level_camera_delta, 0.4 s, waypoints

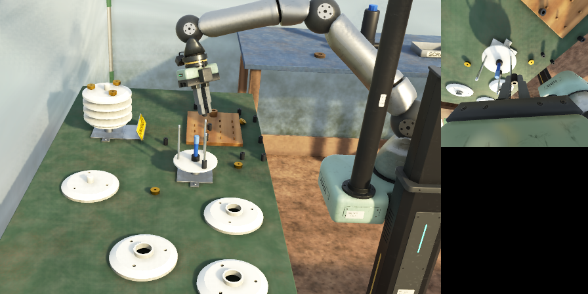R -7 600 1340, 24 93 -29, 78 0 63, 13. Base. Camera 774, 3 47 88, 100 -6 0

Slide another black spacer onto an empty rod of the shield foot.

R504495479500483500487 B500500500
